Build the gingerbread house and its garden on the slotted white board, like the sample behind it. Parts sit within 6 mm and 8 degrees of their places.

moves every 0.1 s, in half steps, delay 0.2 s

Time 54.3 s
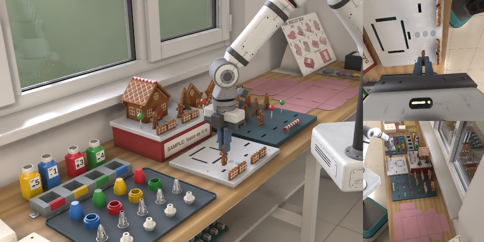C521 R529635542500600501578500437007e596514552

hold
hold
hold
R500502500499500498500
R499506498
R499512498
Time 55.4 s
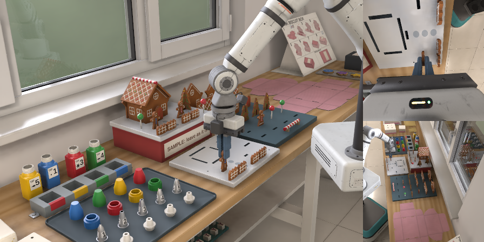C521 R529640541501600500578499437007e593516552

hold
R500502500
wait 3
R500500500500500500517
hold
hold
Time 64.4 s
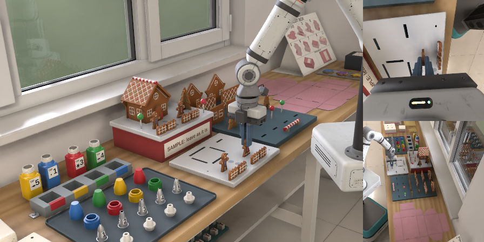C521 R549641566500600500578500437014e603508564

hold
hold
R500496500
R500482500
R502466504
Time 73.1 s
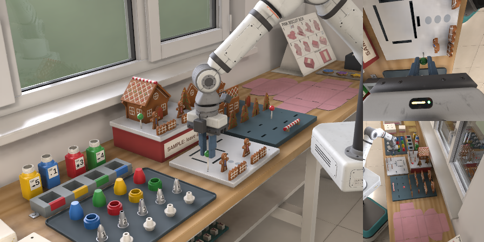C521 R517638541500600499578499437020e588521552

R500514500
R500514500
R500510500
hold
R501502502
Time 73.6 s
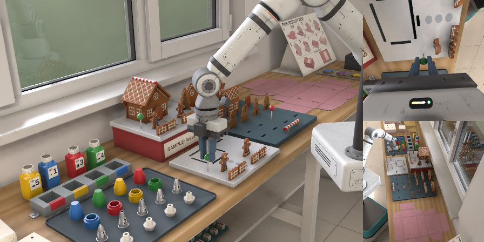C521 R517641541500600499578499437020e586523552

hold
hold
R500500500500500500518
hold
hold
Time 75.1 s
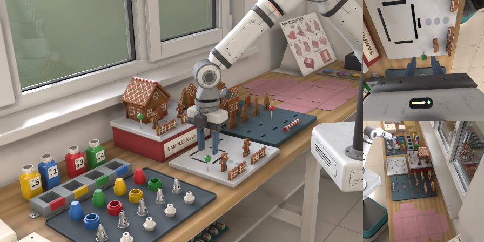C521 R518630544500600499578499438038e592517554

R555460586502502499500
R558474592
R558486593
R559492595
R559500595
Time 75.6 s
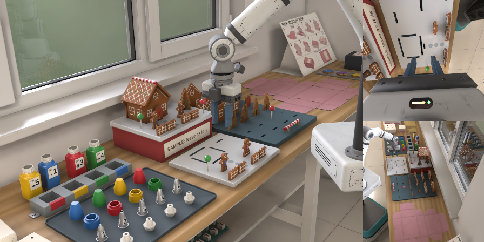C521 R532620565500600499578500437038e606507563

R559504595
R559506595
R559508595
R561510594
R558512593500502500500
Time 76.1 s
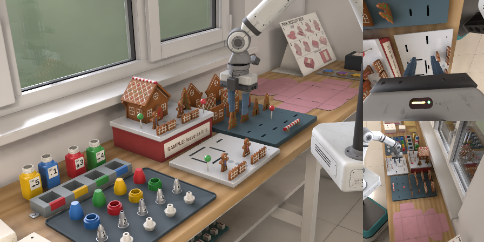C521 R547621588500600499577500437038e615502572

R558514593
R559514595
R559516595
R559516595
R558518593
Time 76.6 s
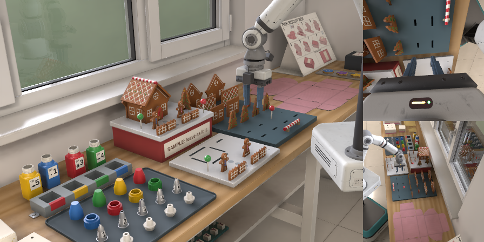C521 R563625612499600499577500436038e621501582

R558518593502502499500
R557520590
R553520583
R544522572
R535522556
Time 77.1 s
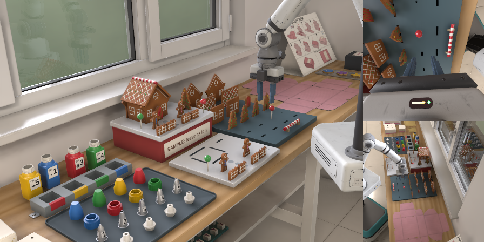C521 R578630635500600499576500435038e624503593

R523520538
R514518522
R505512509
hold
hold
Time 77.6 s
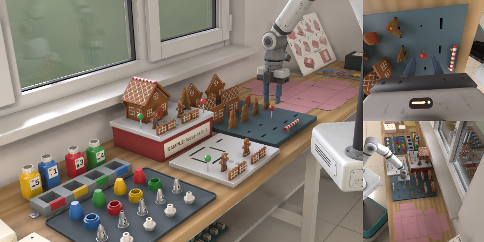C521 R583634644500600499576500436038e624506599

hold
R502512499
R502524499
R502530499
R500528500
R499522498
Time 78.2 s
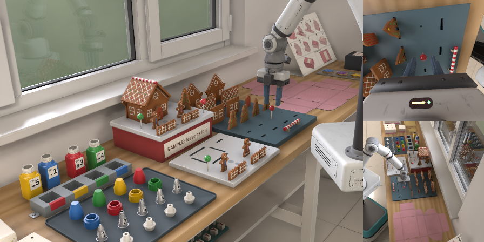C521 R583638644500600500576500435038e622507601

R500512500
R500504500
hold
hold
hold
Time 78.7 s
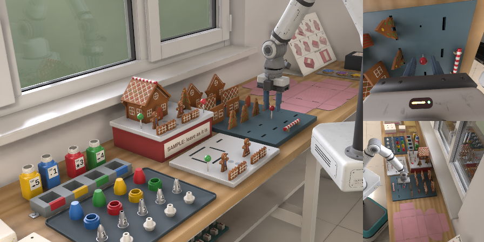C521 R583641643500600500576500435038e620509603

R500500500500500500480
hold
hold
hold
hold
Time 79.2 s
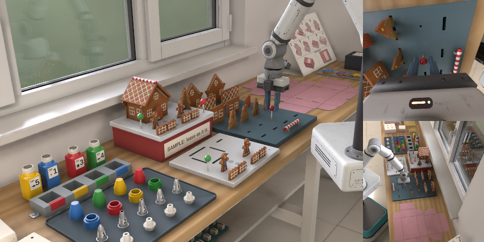C521 R583642643500600500576500435020e620509603

hold
R500488500500500500497
R502470499
R498446488
R494428469
R488428441
R482446414
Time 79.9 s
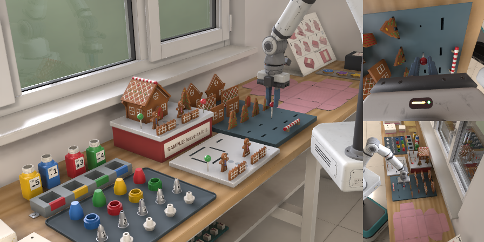C521 R583634642500600500576500435020e625504597

R478470393500498500500
R477490387
R477502385
R477512385497498499500
R476516386
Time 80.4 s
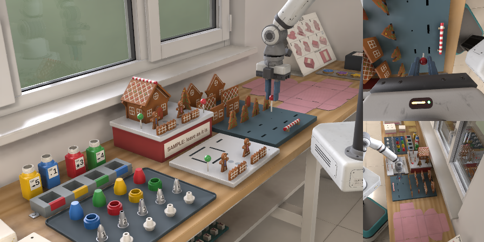C521 R578625618500600500577500436020e629498581

R476520386
R477522387500498500500
R478526391
R481528403
R484530422
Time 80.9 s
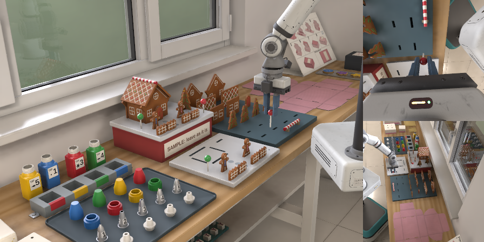C521 R572629590501600501578500437020e625498571

R488530445
R494528469
R498520488
R499510498
R500504500498500501500
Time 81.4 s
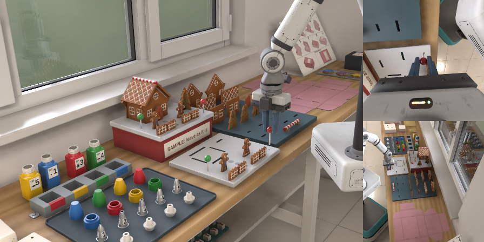C521 R569636575501600500578500437020e618501568

hold
R500500500
hold
hold
R499502498
R499504498
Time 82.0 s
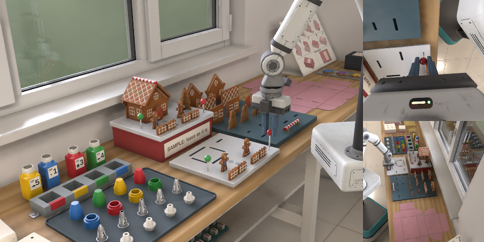C521 R569637575500600499578499437020e618501568

hold
hold
hold
R500502500
R500504500
R500506500
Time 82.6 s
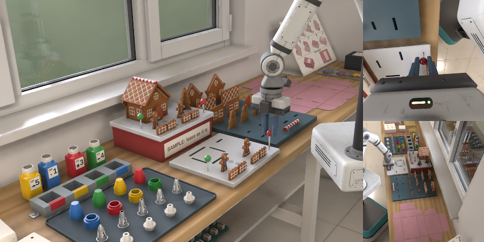C521 R568638575500600500578500437020e617501568

R500508500
R502510499
R502514499
R500514500
R500512500
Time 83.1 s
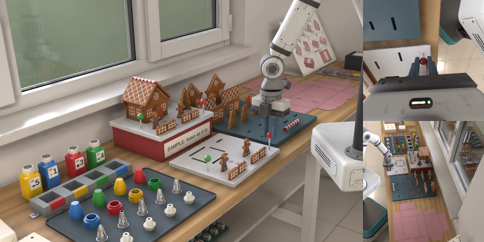C521 R569640575500600500578500437020e615502568

hold
hold
hold
R500500500500500500504
hold
hold
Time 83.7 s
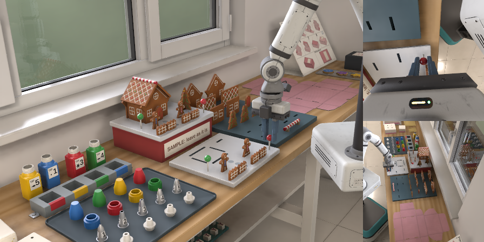C521 R569642575500600500578500437020e614503568

hold
R500490500
R500472500
R494450510
R486430528
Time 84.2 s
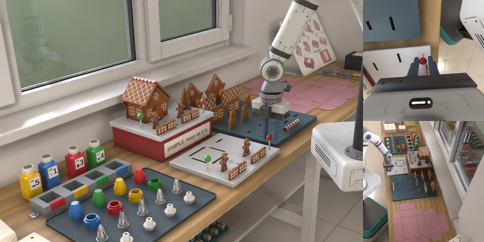C521 R569641575500600500578499437024e616502568

R473430554
R462444576
R453464592502502499500
R450480601
R449490601500502500500
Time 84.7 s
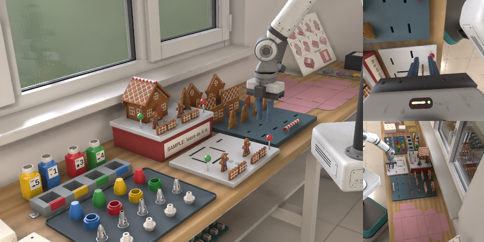C521 R563626586500600499578499437024e622499572

R449496601500502500500
R449504599
R452512595
R459520582
R468528566501502502500
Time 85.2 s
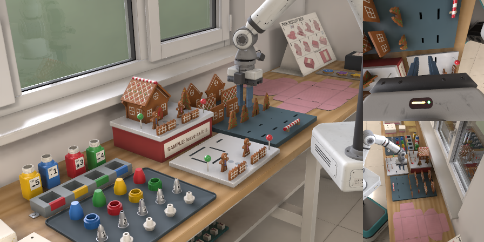C521 R550624612500600499577499436024e612506584

R479532541
R489530522
R497522506
hold
hold
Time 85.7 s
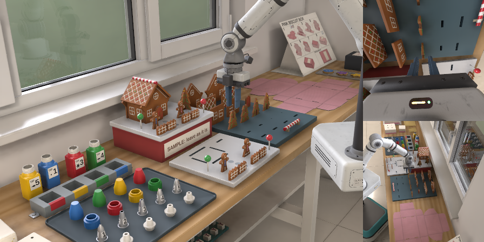C521 R544631625500600499576499435024e605512591

hold
R500500500
R500508500
R500520500
R501530497
R501534497
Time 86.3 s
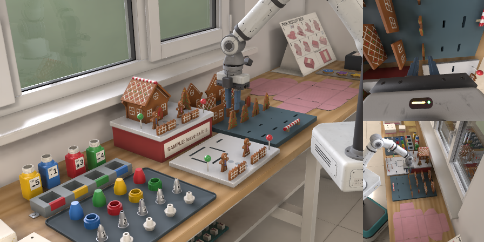C521 R544633625500600500576500435024e604513592

R502528499
R500518500
R500508500
R500502500
hold
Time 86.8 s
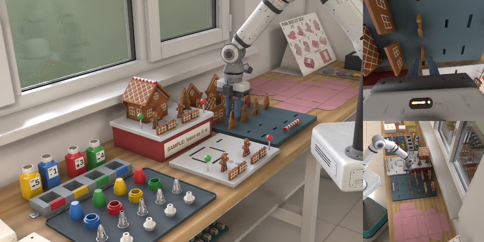C521 R544639624500600500576500435024e601515593

hold
R500500500500500500483
hold
hold
hold
hold
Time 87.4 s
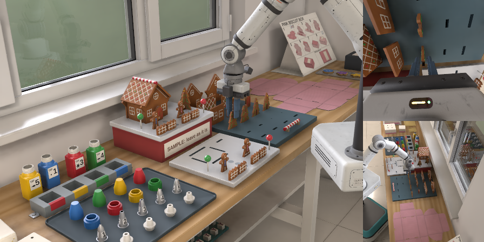C521 R544640624500600500576500435010e601516593

hold
R500490500500500500497
R500474500
R506456490
R519442473
R535446451
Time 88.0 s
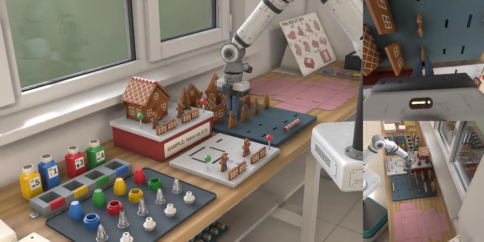C521 R544636624500600500576500435006e604513592

R548466430500498500500
R550488413
R540500403499498498500
R520504400499498498500
R497506403
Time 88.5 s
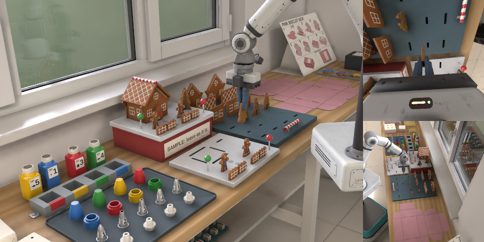C521 R554628608500600500577500436006e615504580

R484512417500498500500
R483522436
R489528460
R495526482
R500520496498500501500
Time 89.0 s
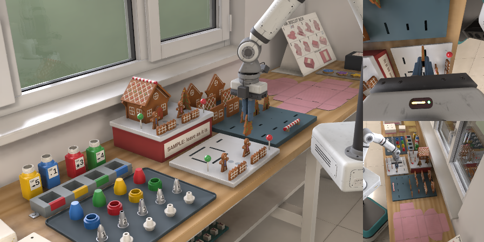C521 R553631588500600500578500437006e612504573

hold
hold
hold
R499502498
R499508498
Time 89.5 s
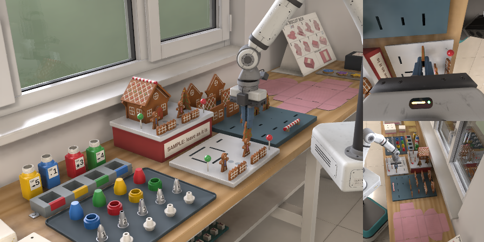C521 R552635586500600500578500437006e610505573

R499512498
R502514499
R502516499
R500516500
R500514500
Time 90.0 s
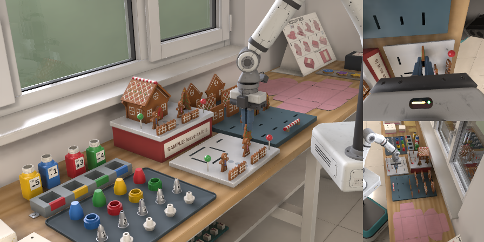C521 R552637586500600499578500437006e608506574

R500510500
hold
hold
hold
R500500500500500500518
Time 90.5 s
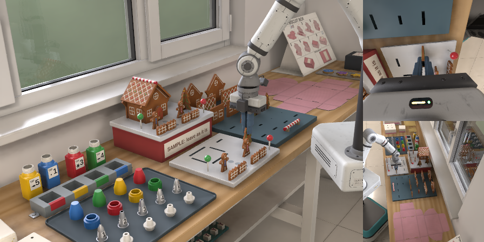C521 R552640586500600499578500437006e606507574

hold
hold
hold
hold
hold
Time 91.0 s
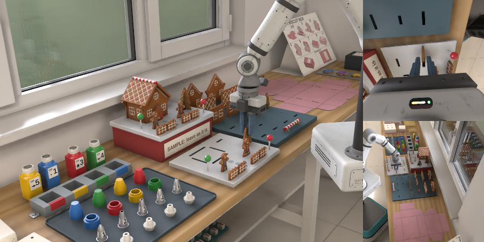C521 R552640586500600499578500437024e606507574

R500488500
R500470500
R500442504
R501416513
R504408537
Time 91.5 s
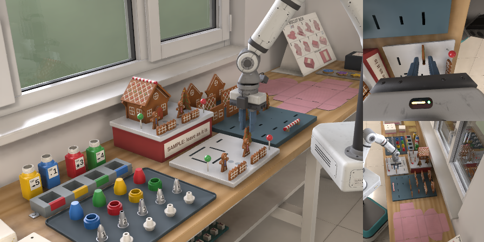C521 R552634586500600499578500437024e610505573

R505418568
R508448594500502500500
R508480610
R509508616502502499500
R508524619
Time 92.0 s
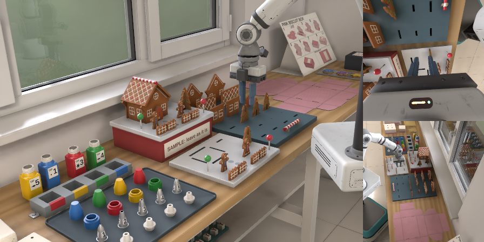C521 R554618604499600499577500437024e620501577

R508532614502502499500
R510536609
R508538596
R507538578
R503534555
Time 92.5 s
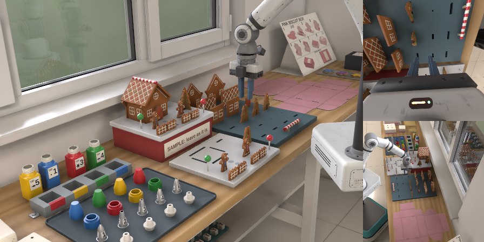C521 R556625632500600499577500436024e614507592

R503530530
R502522512500502500500
hold
R498502501500500500500
hold
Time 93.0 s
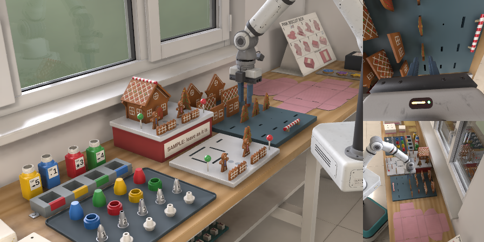C521 R557632640500600499576500435024e611511598

R500500500
hold
R500506500
R499520498
R499530498
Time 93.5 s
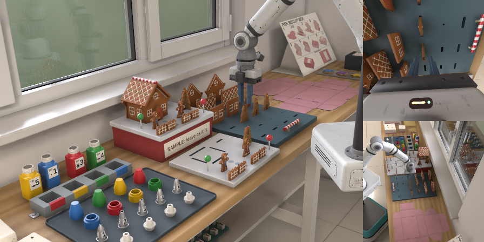C521 R557632640500600499576500436024e611511598

R501534497
R502528499
R500520500
R500508500
hold
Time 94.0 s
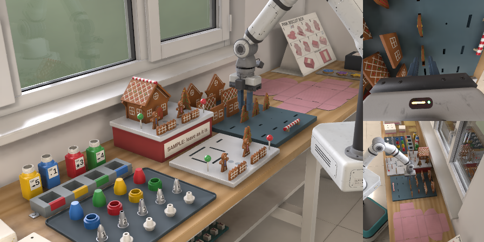C521 R557639640500600499576500435024e608514600

hold
R500500500
hold
hold
hold
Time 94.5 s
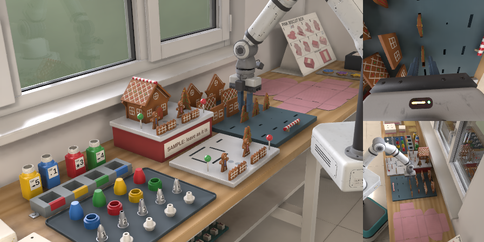C521 R557640640500600499576500435024e608514601

R500500500500500500483
hold
hold
hold
hold
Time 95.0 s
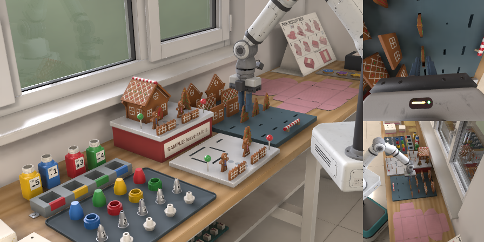C521 R557640640500600499576500435007e608515601

hold
R500492500500500500497
R500478500
R496458493
R487440477
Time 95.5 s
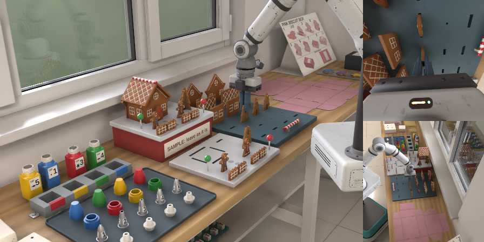C521 R557638640500600499576500435006e608514600

R473434455
R459446434
R449466416500498500500
R445484409
R444496407500498500500
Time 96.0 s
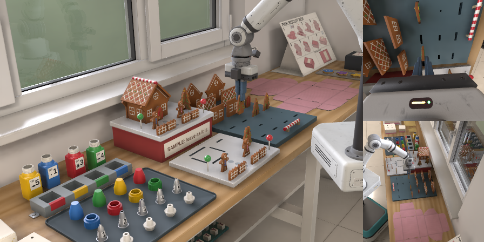C521 R549625627500600500577500436006e611508590

R442504408
R442510408
R448518414498498501500
R457526426
R467534445
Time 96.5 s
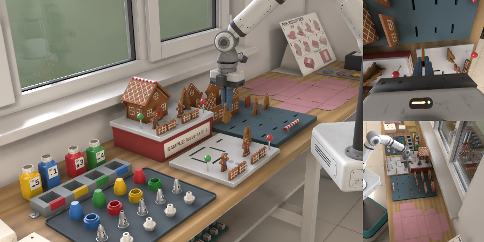C521 R535626604500600500578500437006e603510581

R478538464
R490532482
R497522495
R499510498
R500504500
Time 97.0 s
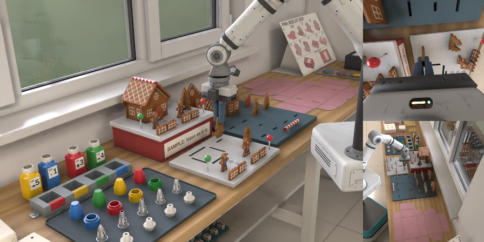C521 R530634596500600500578500437006e597514578

hold
hold
R500502500
R500506500
R502512499
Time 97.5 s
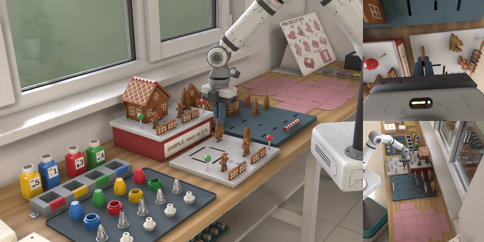C521 R530635596500600499578500437006e596515578

R502514499
R500516500
R500516500
R500514500
R500510500
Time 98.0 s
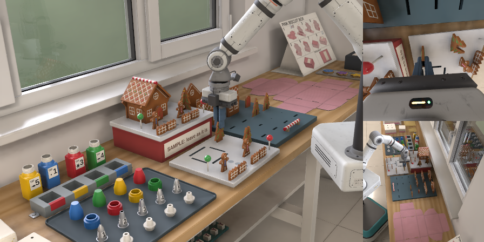C521 R530638596500600499578500437006e595516579

hold
hold
hold
hold
hold
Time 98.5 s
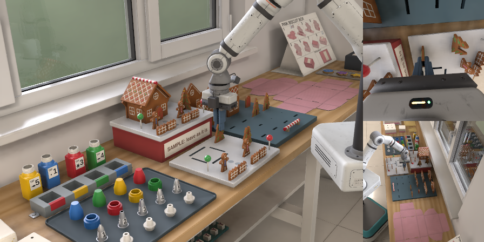C521 R530640596500600499578500437006e594517579

R500500500500500500518
hold
hold
hold
hold
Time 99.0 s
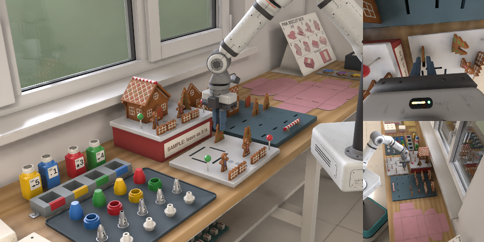C521 R530640596500600499578500437023e594517579

hold
R500494500
R500478500
R501454502
R507428508
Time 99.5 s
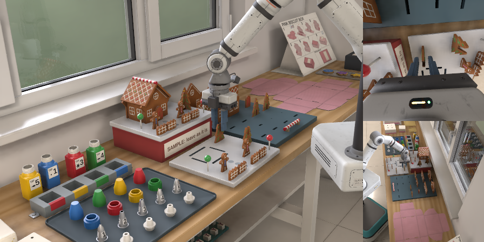C521 R530638596500600499578500437024e595516579

R514410522
R529410544
R541424566
R553448583
R559468591502502499500
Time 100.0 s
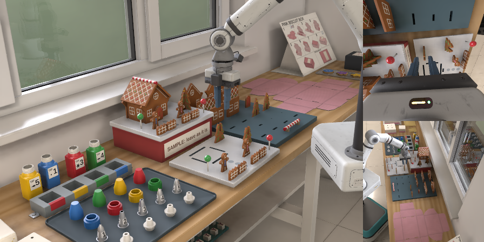C521 R535618604500600499578500437024e607508579

R563486593
R564496595
R563504598
R565510597499502498500
R564518595
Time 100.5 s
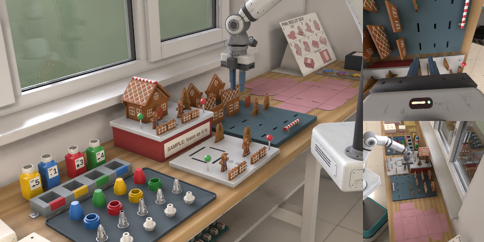C521 R551614627500600500577500437024e617505587

R560524592
R557532587
R552540577
R539546558
R526546538
